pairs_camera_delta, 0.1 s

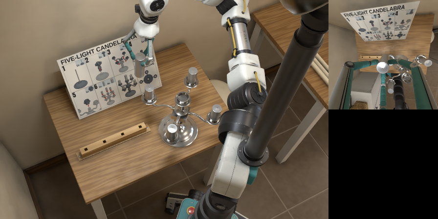R -88 -186 1406, -19 53 83, 98 18 11, 33, tips 0 -22 199, 19 12 199, -20 12 199. Base. Camera 1552, 4 -50 -86

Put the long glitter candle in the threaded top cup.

position x=+1 y=+0 z=-1 rotation rx=+0.0 ry=-0.1 rz=+0.1 grip=-15 thumb thumb_x=-1 thumb_y=+12 thumb_z=-3 index index_x=-15 index_y=-7 index_z=-5 middle middle_x=+18 middle_y=-12 middle_z=-7 | base forward=-48 left=+4 turn_left=+0.1
